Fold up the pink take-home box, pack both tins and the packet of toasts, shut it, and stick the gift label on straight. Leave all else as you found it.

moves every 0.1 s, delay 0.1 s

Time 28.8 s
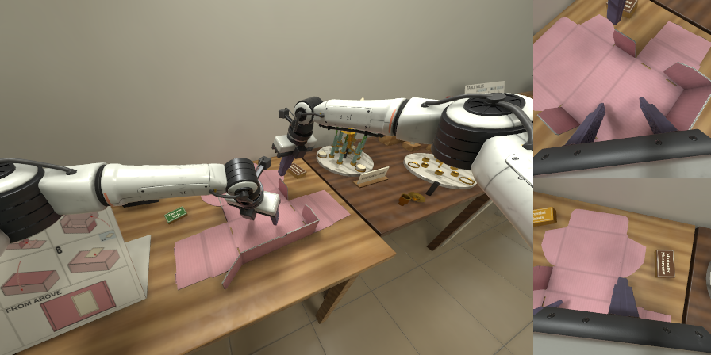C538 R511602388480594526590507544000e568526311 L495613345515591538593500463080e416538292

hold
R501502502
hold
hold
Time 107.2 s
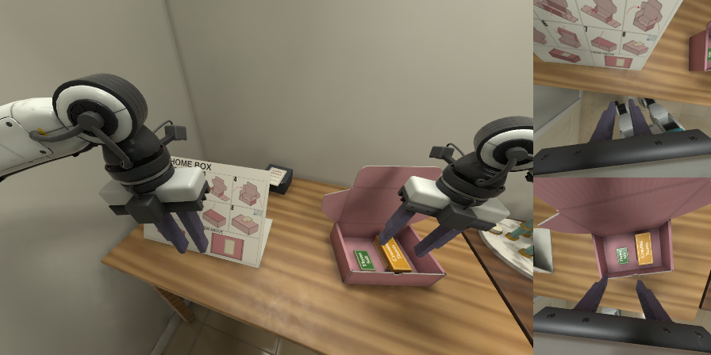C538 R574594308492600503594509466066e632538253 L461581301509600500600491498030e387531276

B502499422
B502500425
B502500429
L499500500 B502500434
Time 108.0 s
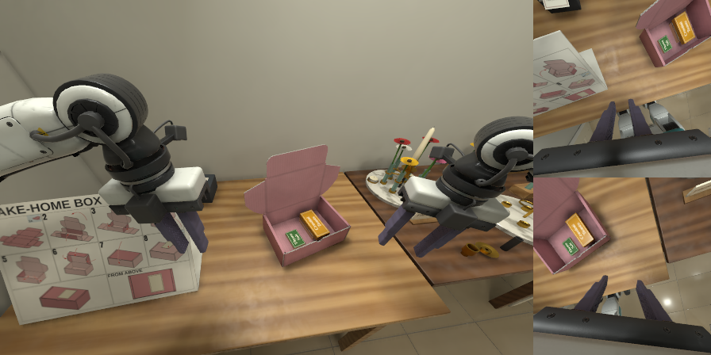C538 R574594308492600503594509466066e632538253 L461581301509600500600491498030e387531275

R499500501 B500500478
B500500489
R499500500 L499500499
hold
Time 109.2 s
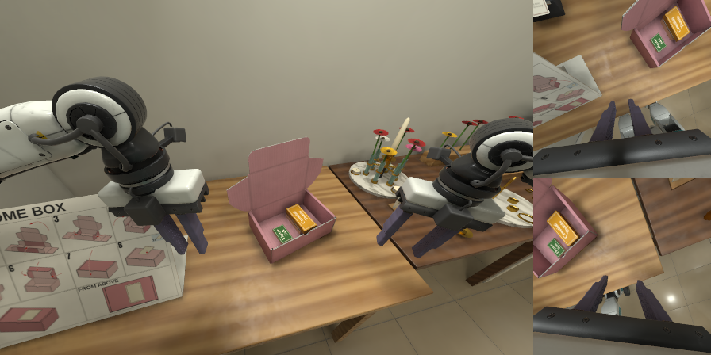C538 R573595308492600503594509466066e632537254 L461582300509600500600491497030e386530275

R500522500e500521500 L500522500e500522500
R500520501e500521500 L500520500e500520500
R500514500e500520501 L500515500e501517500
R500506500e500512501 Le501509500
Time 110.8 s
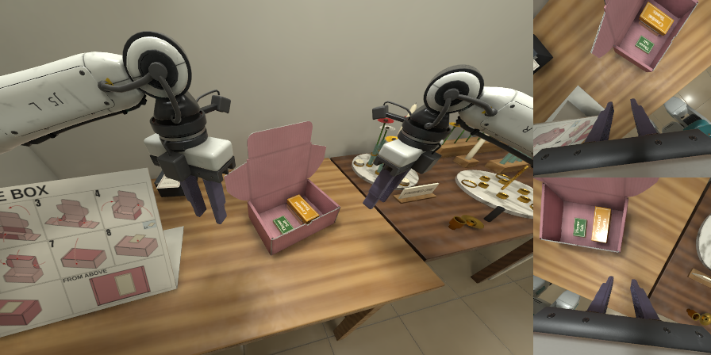C538 R566580334496600507584500555040e621539278 L469572315501600502591500458040e400523283

R485476546506453496500e472485530 L514484527504522505500e526482507
R485476546506452496500e472481526 L513485526504523505500
R486477545506452496500e472478522 L510487525504523505500e522487504
R487481539506452496500e476481517 L507489527503519504500e520484501
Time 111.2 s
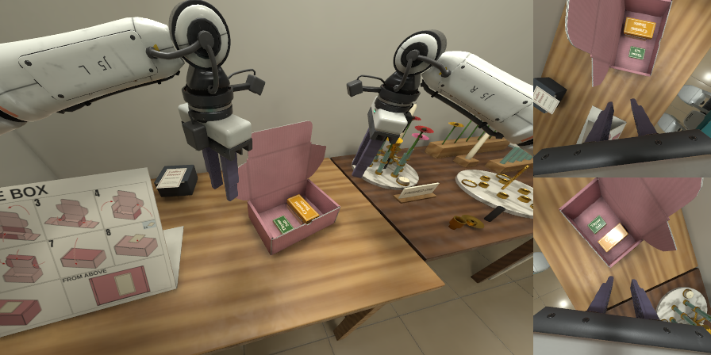C538 R559570354495599511527491596040e608533293 L475565326495600508571509431040e412514287

R489483533506454496500 L505489530503515502500e519488502
R485485536505465496500 L502492532502512502500
R479486542504477498500 L497494533502509502500
R474490541503485499500 L493497530502508502500
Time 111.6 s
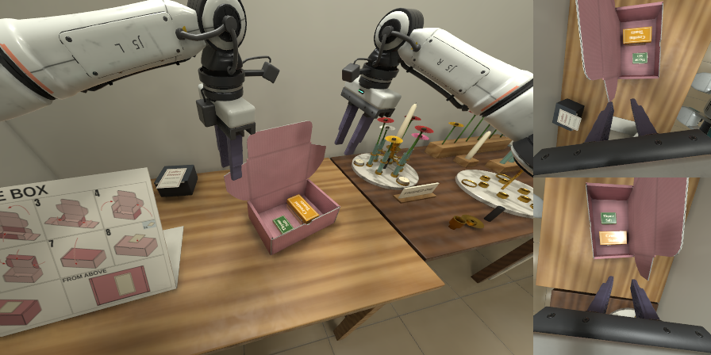C538 R553562370493599514468485594040e596526301 L477561340493599512554514417040e421510288

R473494538502490499500 L493498526502508501500
R476496531502493499500 L494499521502507501500
R486499518 L496500511
hold
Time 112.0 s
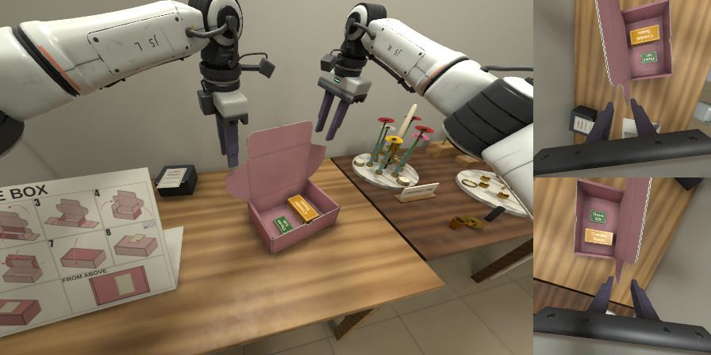C538 R543560385492599514455484588040e573520308 L474560350492599515545517412040e426511289

hold
R501500501501500500500
R500500501 L500500501
hold
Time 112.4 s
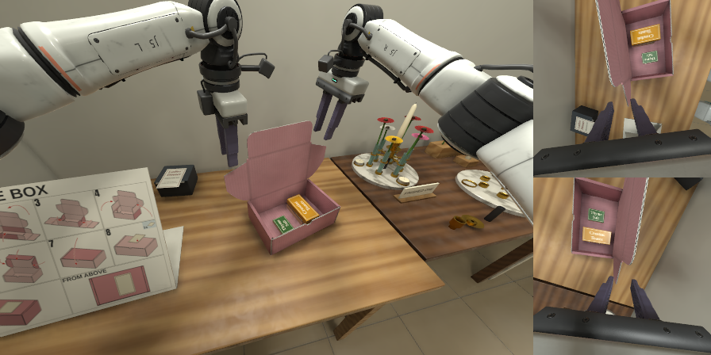C538 R542560385492599515455483587040e571520309 L474560350492598516545517412040e426511289

hold
R502514497500500500490 L502514497500500500490
R504528493500500500476 L504528493500500500476
R505530492 L505529492499500500500
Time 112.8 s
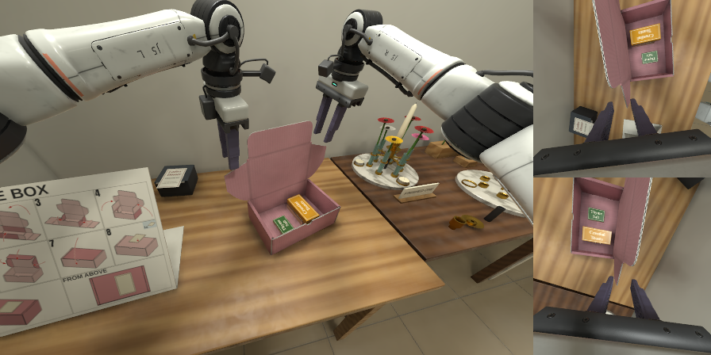C538 R543564385492598515455483587040e574521309 L475564349492598516545517412040e426512289

R504522491499500500468 L505521491499500500468
R505513488500500500500 L505514488500500500500
R507508487502500501492 L506508487502500501492
R506503491 L505504491
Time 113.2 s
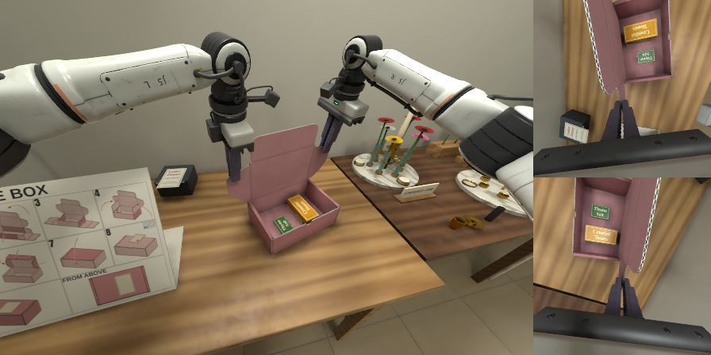C538 R545572380492598516455482587002e584528307 L477572345492598516545518413002e423516290

R503502496500502501500 L503502496501498500500
R502503495498513503500 L503502496501487498500
R503503491497526505500 L506503492502474495500
R502504485496538507500 L510504490503462493500
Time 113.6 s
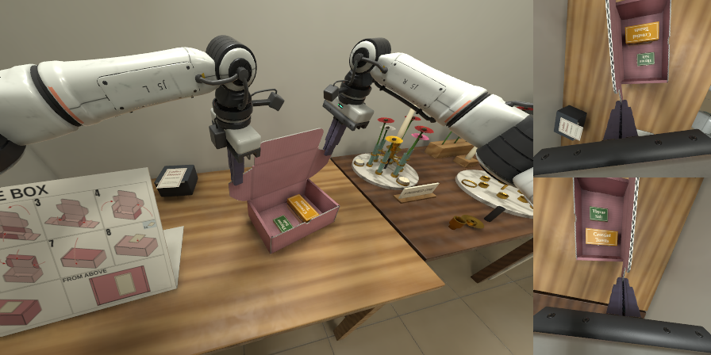C538 R547573377491598518468480593001e590530305 L479573342491598518557520420002e422516290

R500505482495547509500 L514504489503453491500
R497505481494551509500 L518504492504449491500
R493504481494551510500 L520504495504448491500
R490504482495550510500 L521503498504449491500
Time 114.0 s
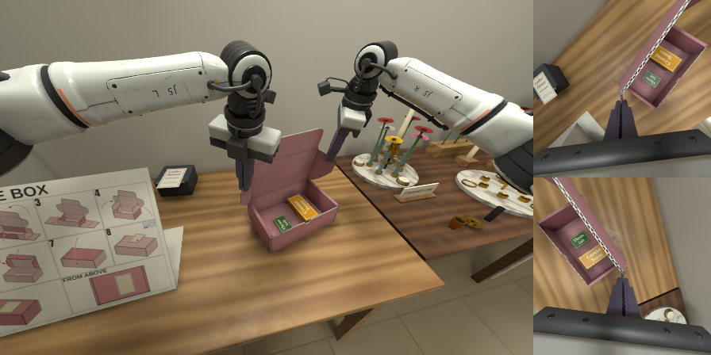C538 R547574370492598518537487592001e595532302 L485574338491598518596513477002e424515290

R488504483497547510500 L520503500505452491500
R489505486499541511500 L518504500507459493500
R491506487501533511500 L516505499509467495500
R497508488506520511500 L512508495511480499500
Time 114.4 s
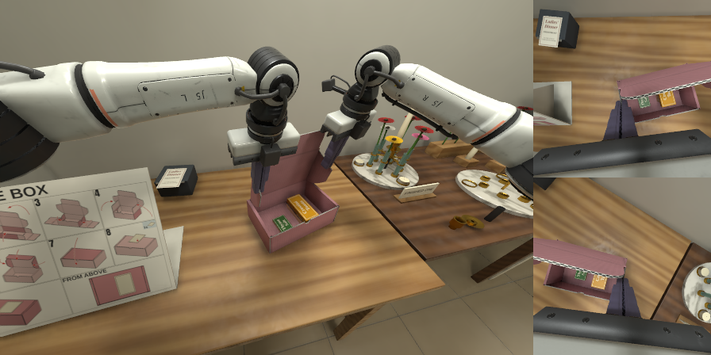C538 R542575363489597522587498549001e600534299 L493576337488597522591501542002e432514291

R502511488510509510500 L509510492513491503500
R505514489513502509500 L508513489514498506500
R507515489515499508500 L507514488514501508500
R507516490516498507500 L506515488514503509500
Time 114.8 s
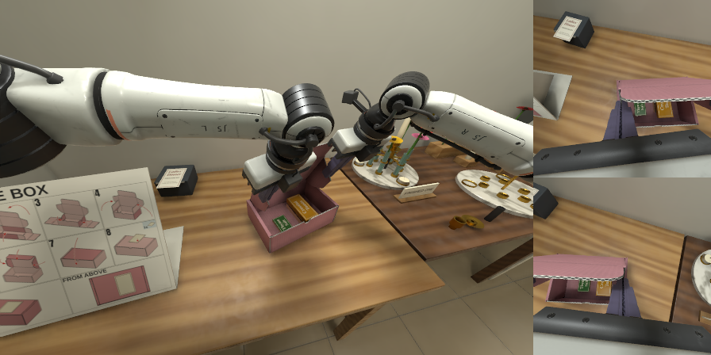C538 R543580358479589541592504538001e613540289 L496580334479589541585496553002e437511290

R507517491516497506500 L505515489513503509500
R506516493515496505500 L503515491512503509500e525497497
R505514494512496503514 L502513492510503508500
R503508496506498501500 L501507495505502505500
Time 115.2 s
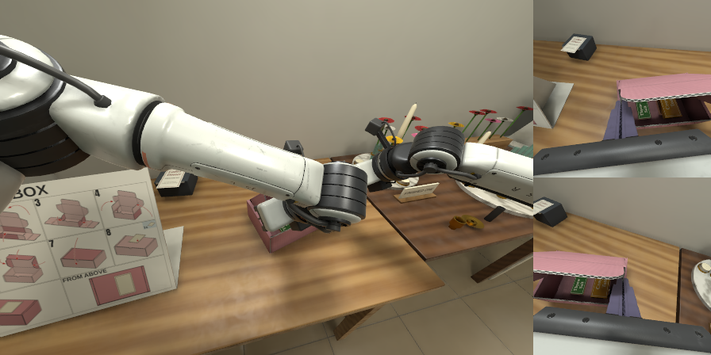C538 R546587354469574560590502544001e625543271 L498587329469574560588498548002e447510289

hold
R499502500499500500500
hold
hold
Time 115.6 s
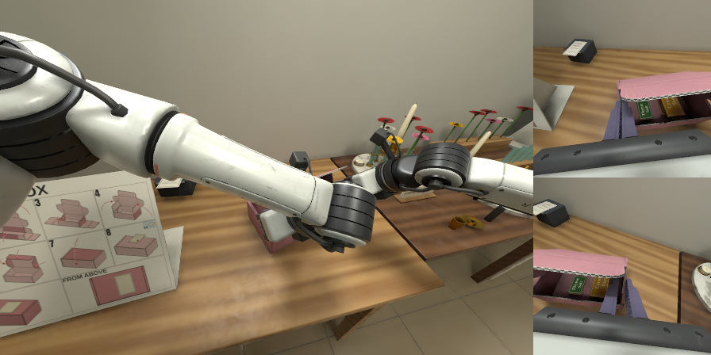C538 R546588353468572562589501545015e628543266 L498588328468572562588499547002e450510288

R503497500499500499500
R514483495494500496500
R526467491488499492500
R531460497484499491500
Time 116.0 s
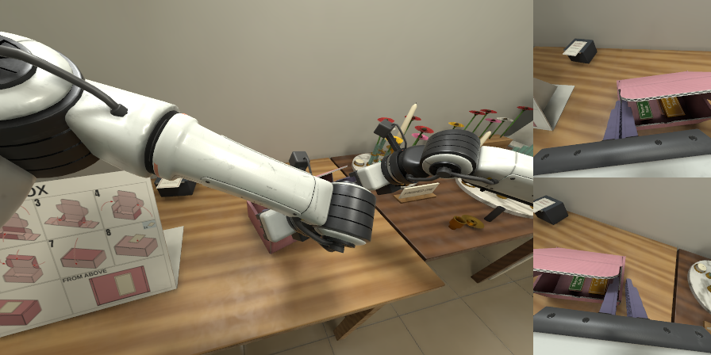C538 R550583352471577557589501545016e628542266 L498588328469572562588499547002e450510288

R529458505482499490500e484485531 L499501501e501500500
R515455506480499489500
R498452499479501490540
R480463483478506499540
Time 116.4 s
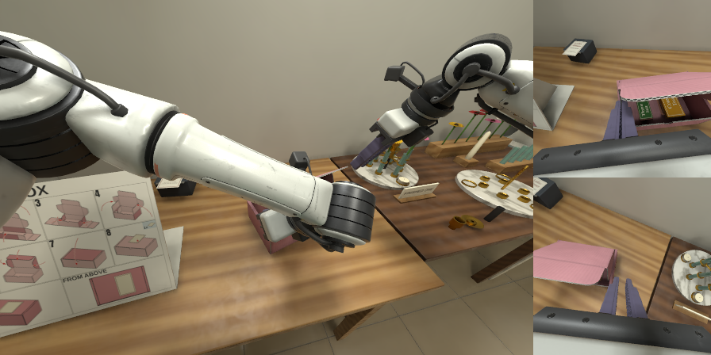C538 R559564353482593533589501546015e621536279 L498588328468572562588499547002e450510288

R468477469477512509540
R463488463478516514540
R460493462481515515525
R456500465488509510500
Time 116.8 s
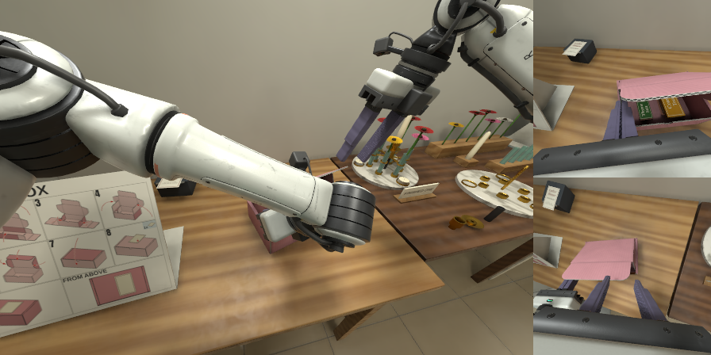C538 R545555339472596506593526526059e610530291 L498588329468572562588499547002e450510288

R457504471
R471504483
hold
L500501500500500500500
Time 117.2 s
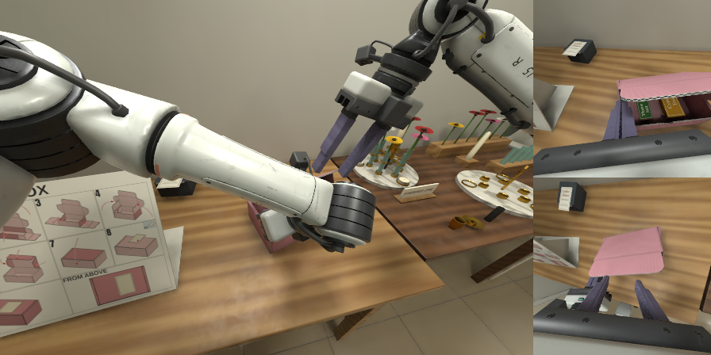C538 R531556329467594501593533519059e608531293 L498588329468572562588499547002e451510288

hold
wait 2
R500500501
R499500501
hold
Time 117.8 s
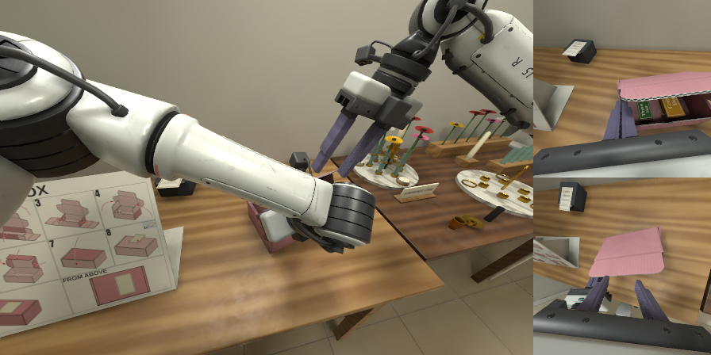C538 R531556330466594501592533519059e607531293 L498588329468572562588499547002e450510288

hold
hold
R499512501
R499522502500501500500 L500500500500500500514
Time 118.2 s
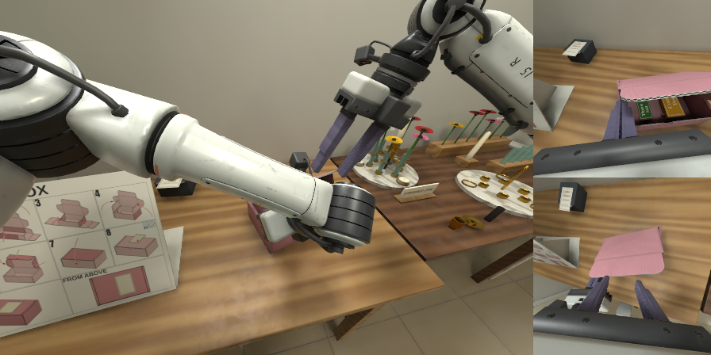C538 R531556330466594501592533519059e607531294 L498588329468572562588499547002e450510288

R499522503
R499515502 L500499498499500499500
R500508501 L502489489497501499500
L500478479494502498500
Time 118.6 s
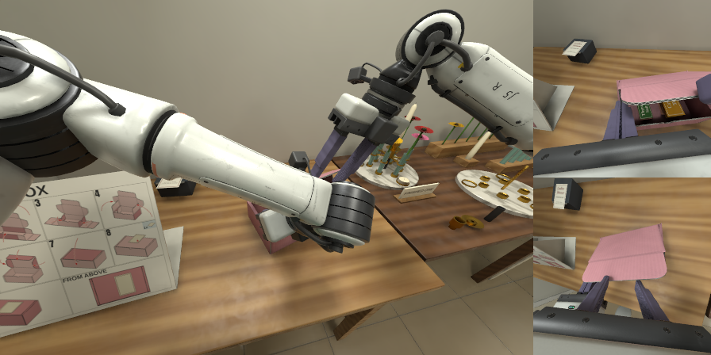C538 R530564330466594501592533518060e609535293 L498588328469573561589499546012e450510288

L479477477489501495500
L458483483484500492500
L455488508483502487500
L464490534485504483500
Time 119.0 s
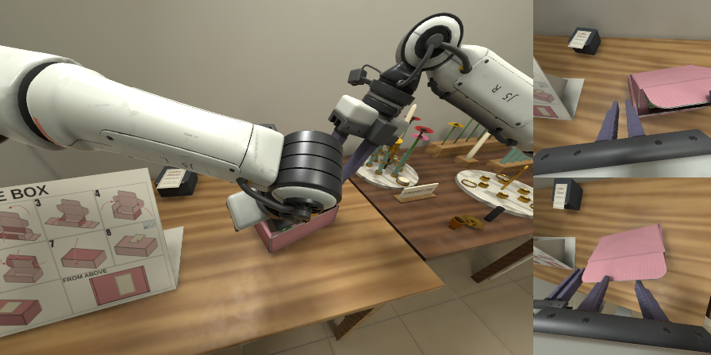C538 R530564331466594501592534518059e609535292 L487578320478585548590499544016e434505287

L475494549486504482500
L486500553488503483540
L505511554491503485540
L522521553494502485540
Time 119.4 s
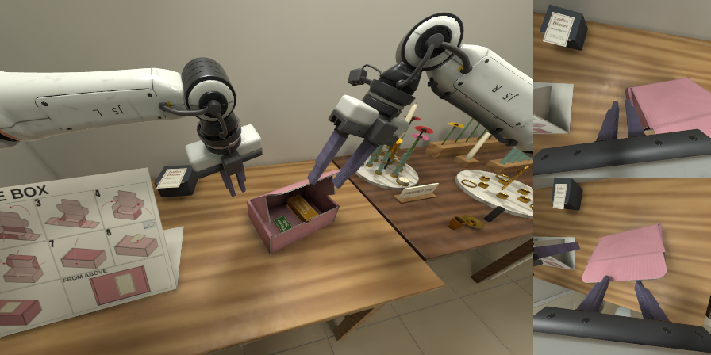C538 R530564331466594501592533518060e609535292 L479577341504595530590484541016e410514286

L530525552495502486540
L530525550496502487540
L530529542497501489540
L531534535498501491540
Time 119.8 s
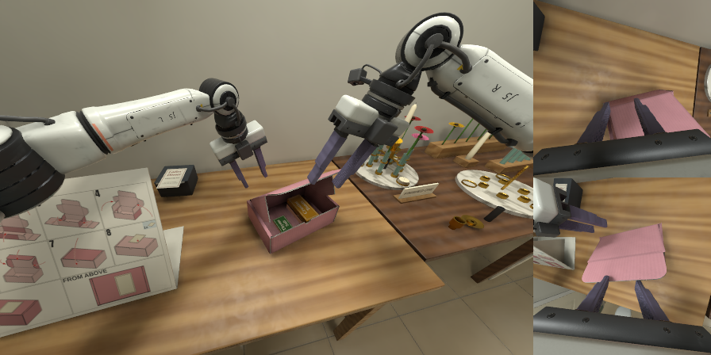C538 R530564331466594501592533518060e609535292 L491587363524595520586469541056e422528292

L532540523500500494540
L532544511501500498535
L526537501501500500500
L519524493
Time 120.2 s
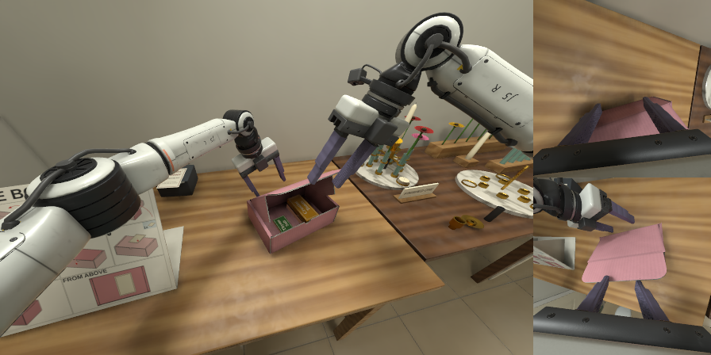C538 R530564331466594501592533518060e609535292 L503605370531593518584464541096e441539295

L509511492
L503504496
hold
hold
